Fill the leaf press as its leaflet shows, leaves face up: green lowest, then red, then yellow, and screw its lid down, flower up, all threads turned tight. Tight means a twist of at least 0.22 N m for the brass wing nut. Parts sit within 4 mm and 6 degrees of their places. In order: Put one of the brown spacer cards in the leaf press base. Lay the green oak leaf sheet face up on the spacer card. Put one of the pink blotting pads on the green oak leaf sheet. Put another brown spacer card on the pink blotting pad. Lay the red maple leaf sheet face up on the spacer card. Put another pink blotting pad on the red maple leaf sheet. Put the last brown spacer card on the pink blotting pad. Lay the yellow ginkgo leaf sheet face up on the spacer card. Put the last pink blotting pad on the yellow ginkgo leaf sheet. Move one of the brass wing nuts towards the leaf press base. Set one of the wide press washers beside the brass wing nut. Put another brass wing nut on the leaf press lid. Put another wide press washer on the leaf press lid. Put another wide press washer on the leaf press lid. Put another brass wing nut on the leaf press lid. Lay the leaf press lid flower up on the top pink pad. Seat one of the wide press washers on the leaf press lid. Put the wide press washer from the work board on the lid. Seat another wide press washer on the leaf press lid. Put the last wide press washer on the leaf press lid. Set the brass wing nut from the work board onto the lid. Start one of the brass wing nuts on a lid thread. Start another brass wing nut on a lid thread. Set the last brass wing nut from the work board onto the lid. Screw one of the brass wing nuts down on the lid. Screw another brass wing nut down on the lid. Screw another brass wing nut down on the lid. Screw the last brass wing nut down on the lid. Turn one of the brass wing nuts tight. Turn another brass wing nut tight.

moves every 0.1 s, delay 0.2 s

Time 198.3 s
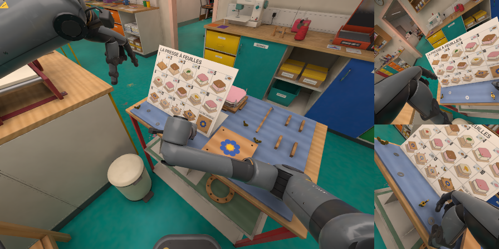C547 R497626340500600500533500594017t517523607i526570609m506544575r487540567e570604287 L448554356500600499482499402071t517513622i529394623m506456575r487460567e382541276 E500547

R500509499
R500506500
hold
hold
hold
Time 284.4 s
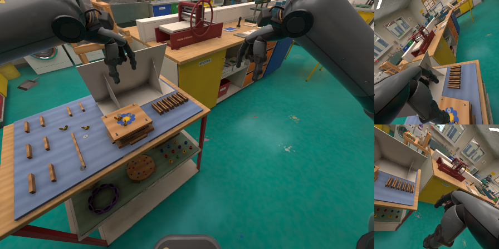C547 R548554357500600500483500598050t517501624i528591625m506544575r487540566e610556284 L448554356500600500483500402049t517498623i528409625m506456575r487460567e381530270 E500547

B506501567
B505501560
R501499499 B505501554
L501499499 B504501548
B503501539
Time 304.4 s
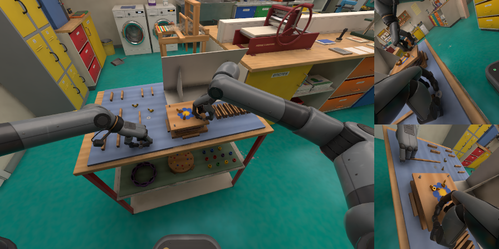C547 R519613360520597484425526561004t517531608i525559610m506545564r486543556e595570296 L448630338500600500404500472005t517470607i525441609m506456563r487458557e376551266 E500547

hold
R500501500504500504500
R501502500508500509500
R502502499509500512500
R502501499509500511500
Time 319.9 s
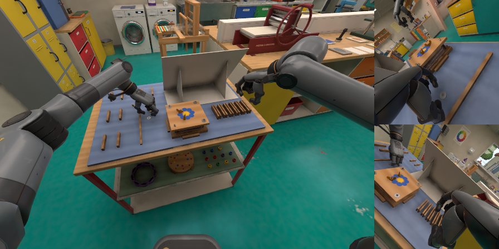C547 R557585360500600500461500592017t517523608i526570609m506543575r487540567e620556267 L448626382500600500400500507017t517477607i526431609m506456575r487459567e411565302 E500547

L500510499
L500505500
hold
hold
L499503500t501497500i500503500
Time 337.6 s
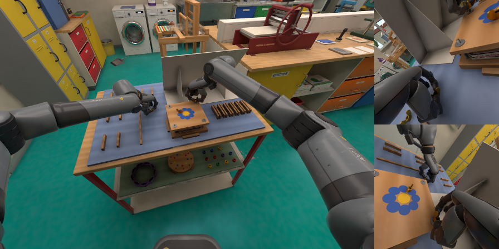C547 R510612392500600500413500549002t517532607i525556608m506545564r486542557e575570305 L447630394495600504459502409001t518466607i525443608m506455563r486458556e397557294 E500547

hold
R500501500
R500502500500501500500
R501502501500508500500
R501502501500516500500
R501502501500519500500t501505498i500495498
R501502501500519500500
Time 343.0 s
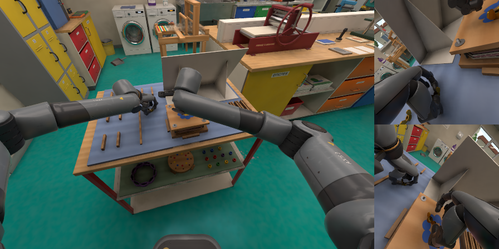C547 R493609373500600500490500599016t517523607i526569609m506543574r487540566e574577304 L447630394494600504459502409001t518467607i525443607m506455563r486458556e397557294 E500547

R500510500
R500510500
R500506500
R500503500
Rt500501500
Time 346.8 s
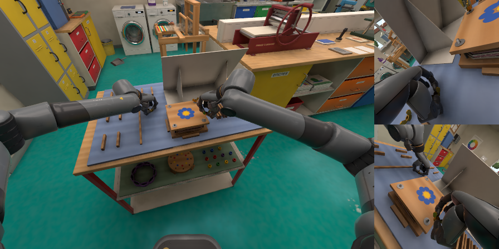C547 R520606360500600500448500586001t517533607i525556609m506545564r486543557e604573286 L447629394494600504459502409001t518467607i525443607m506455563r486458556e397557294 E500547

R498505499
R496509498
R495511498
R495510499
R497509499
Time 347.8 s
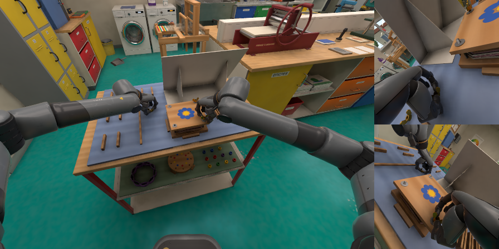C547 R518612359500600500449500586001t516533607i525556609m506545563r486543557e603576286 L447629394494600504459502409001t518467607i525443607m506455563r486458556e397557295 E500547

R501502500
R501503500500502499500
R501504500500509499500
R501504500499516500500e496503502
R502504500499519500500
R502503500499520500500t504509496i499491495
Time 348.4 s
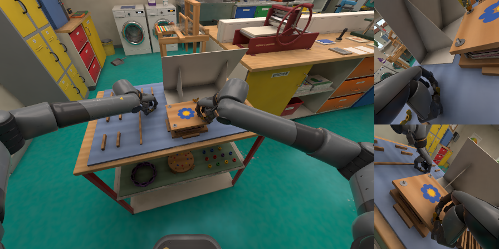C547 R518612359500600501453500588001t516533608i525555609m506545563r486543557e603577286 L447629394494600504459502409001t518467607i525443607m506455563r486458556e397557295 E500547

R502503499499520500500
R502503499500520500500
R501503499500520499500
R501503499499519499500
R501502499499512500500
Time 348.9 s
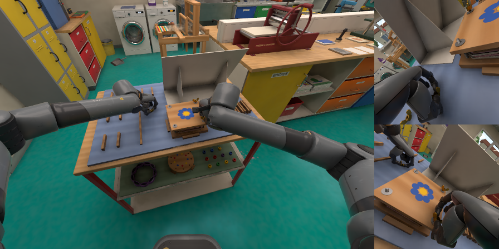C547 R519613359499600500487499599001t516533607i525556609m506545563r486543557e599580288 L447630394495600504459502409001t518467607i525443607m506455563r486458556e397557295 E500547

R501500499
R501498499 Lt500493498
R501497500
R501497500
hold
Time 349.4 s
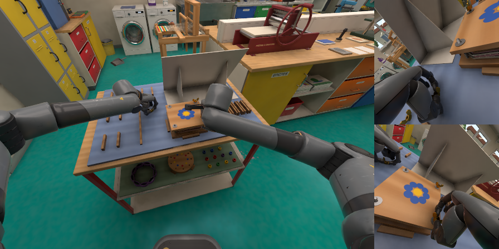C547 R519612359500600500505500600001t516533607i525556610m506545563r486543557e596582290 L447630393494600504459502409001t518467607i525443607m506455563r486458556e397557294 E500547

hold
Rt502504498i500495497 L500498500
Rt499500500i500499500 L500494500
Rt500499500i500501500 L500489500
R500497500t500498500i500502500 L502485499
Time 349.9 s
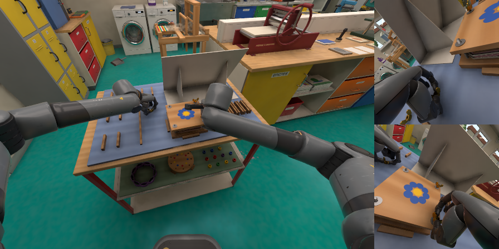C547 R519612359500600500505500600001t517533607i525556610m506545563r486543557e596582290 L447629393494600504459501409001t517467607i525443608m506455563r486458556e397557294 E500547

R500494500t500498500i500503500 L507480497
R500490500t500497500i500503500 L515476496
R504483500500499500500t500492501i501510499m500499505r500499504 L526475492
R512477500500496500500t500491501i501511499m500500506r500499505 L535475489
R526476500500491500500t501495500i501508499m500500506r500499505e523483488 L539475488
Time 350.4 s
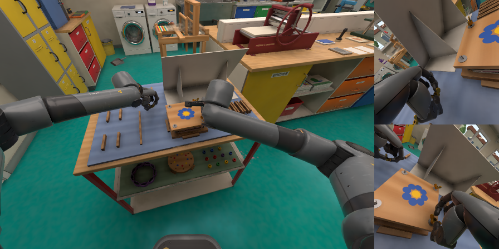C547 R519609359500600500505500600006t516529608i525560610m506544563r486543557e596581290 L451620392495600504459502409001t517467607i525443608m506455563r486458556e396554294 E500547

R539477500500488500500m500500506r500499505e533480478 L539476488
R546477500500486500500m500500505r500499505e534480472 L534480489
R547477501500484500500m500500504e532479469 L526484492
R546477501500484500500e529476468 L515491495
R544478501500486500500 L506497498
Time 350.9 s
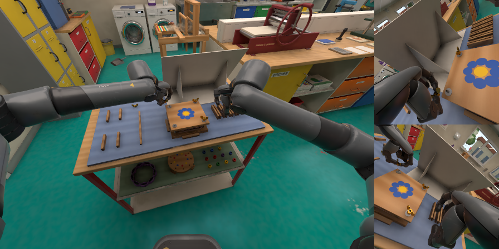C547 R537596359500600500485500599017t517523608i526570609m506544573r487540565e608572282 L470607386494600504459501409001t517467607i525443608m506455563r486458556e400550297 E500547

R538481501500488500500 L501499499
R530485500499490500500
R518491500499494500500
R507497500
hold
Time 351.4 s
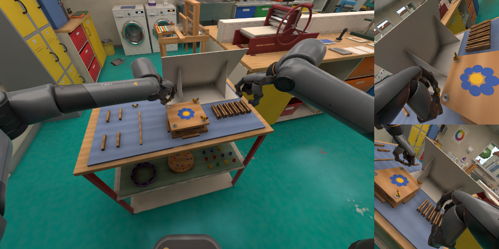C547 R557586359500600500462500593017t517523608i526570609m506544574r487540566e619561268 L474606385495600504459501409001t517467607i525443608m506455563r486458556e402549298 E500547

R500500500500500499500
hold
R500500500 L500500500
L500501500
L501504500
L501508499
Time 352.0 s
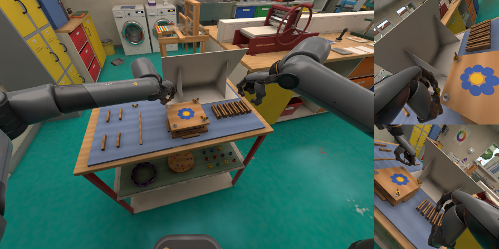C547 R558586359500600500461500592017t517523608i526570609m506544574r487540566e619561267 L474606385495600504459501409001t517467607i525443608m506455563r486458556e402549298 E500547

L502510499
L502511499501500500500
L501509500
L501506500
L500504500t502492498
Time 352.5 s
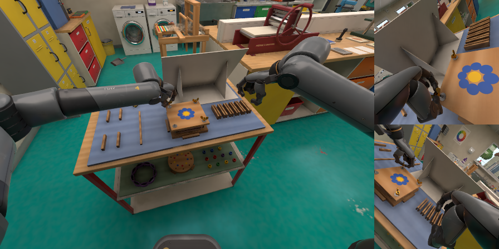C547 R558586359500600500461500592017t517523608i526570609m506544574r487540566e619561267 L474610385494600504459502409001t517467607i525443608m506455563r486458556e402551298 E500547

L500503499
L500503499
hold
hold
hold
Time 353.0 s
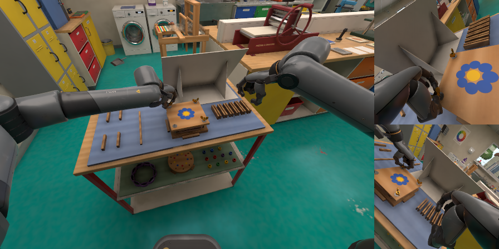C547 R558586359500600500461500592017t517523608i526570609m506544574r487540566e619561267 L474612385495600505459502409001t517467607i525443608m506455563r486458556e402552299 E500547

L499502500
L499503500500501500500
L499503500500508500500e499496500
L500503500499516500500
L500503500499519500500
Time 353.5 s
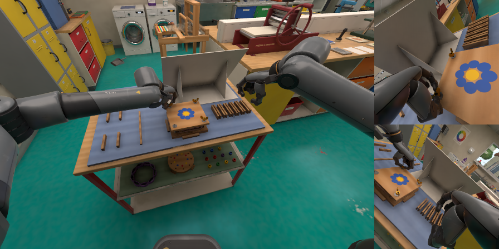C547 R558586359500600500461500592017t517523608i526570609m506544574r487540566e619561267 L474613385495600505457503410001t517467608i525443607m506455563r486458556e402553299 E500547

L500503500500519500500
L500503499500520500500
L500503499499520501500
L500503499499520501500
L500503499500519500500
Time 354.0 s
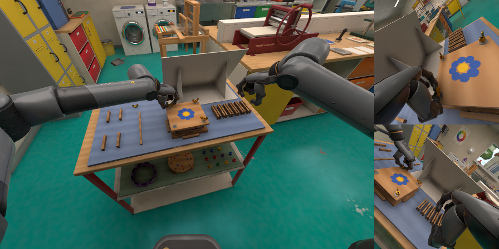C547 R558586359500600500461500592017t517523608i526570609m506544574r487540566e619561267 L475613386497600507428502430001t518467608i525443607m506455563r486458556e402551298 E500547

L500501499500512500500
L499500499
L499498500
L499496499
hold
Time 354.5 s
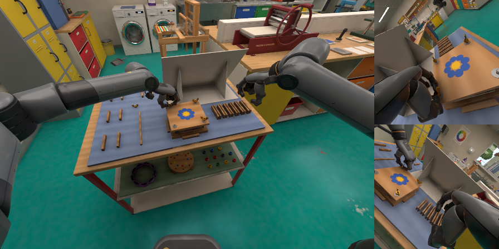C547 R558586359500600500461500592017t517523608i526570609m506544574r487540566e619561267 L475613385498600507415502447001t518467608i525443607m506455563r486458556e404552299 E500547

L500497500
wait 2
Lt501496498i500505497
Lt500500499i500501500
Lt500501500i500499500
Lt500501500i500498500
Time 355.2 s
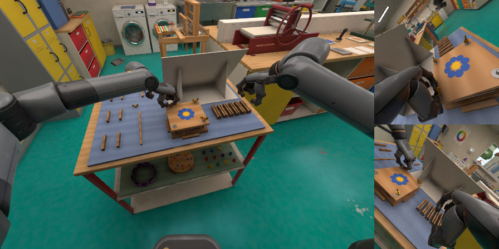C547 R558586359500600500461500592017t517523608i526570609m506544574r487540566e619561267 L475612385498600507415502447001t518467608i525443608m506455563r486458556e404551299 E500547

Lt500502500i500497500
Lt500503500i500497500
Lt500508499i501491500m500501504r500501504
Lm500502507r500502506
Lt499505500m500501508r500502507
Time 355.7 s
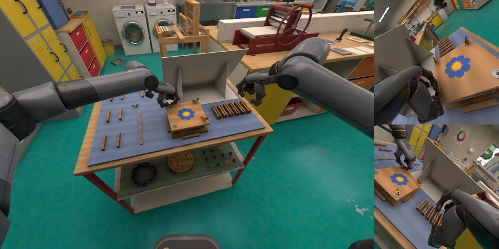C547 R558586359500600500461500592017t517523608i526570609m506544574r487540566e619561267 L475612385498600507415502447006t518470608i525439608m506455563r486458557e404551299 E500547

Li500498501m500500506r500501506
Lm500500505
Lm500500503
L500497500r500500501
L500493500r500500501
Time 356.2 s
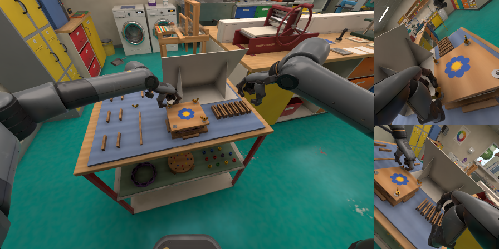C547 R558586359500600500461500592017t517523608i526570609m506544574r487540566e619561267 L475612385498600507415502447015t517476608i526432609m506457574r487460566e404551299 E500547

L497488501500499500500
L492485502500497500500
L482490506499493499500
L470501511499488499500
L461510514499485499500e489499491
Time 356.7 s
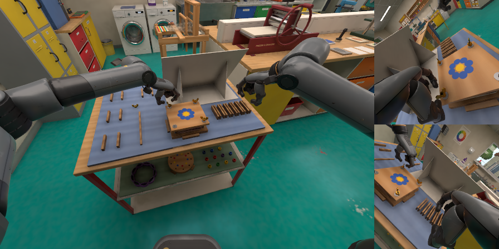C547 R558586359500600500461500592017t517523608i526570609m506544574r487540566e619561267 L473607386498600507417502444015t517476608i526432609m506456574r487460567e403549299 E500547

L458513515499483499500e490499492
L458512515499483499500e492501494
L459512515499484499500
L459511515499483499500
L459512515499483499500
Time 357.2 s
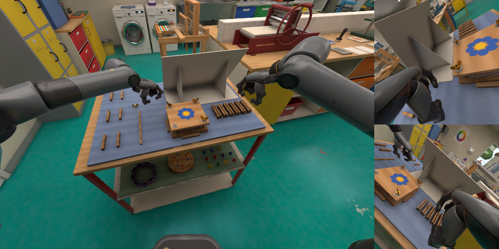C547 R558586359500600500461500592017t517523608i526570609m506544574r487540566e619561267 L451611394499600504437502422015t517476608i526432609m506456574r487460567e398549295 E500547

L459512515499483500500
L459512515499483500500
L462511514499485499500
L468509512499487499500e504501504
L477506509500490500500e503500502
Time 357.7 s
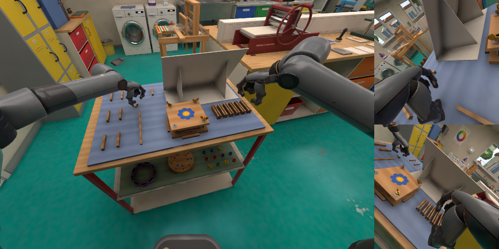C547 R558586359500600500461500592017t517523608i526570609m506544574r487540566e619561267 L428618401499600501464500407015t517476608i526432609m506456574r487460567e396552294 E500547

L488502505
L496501501500498500500
L499500500
hold
hold
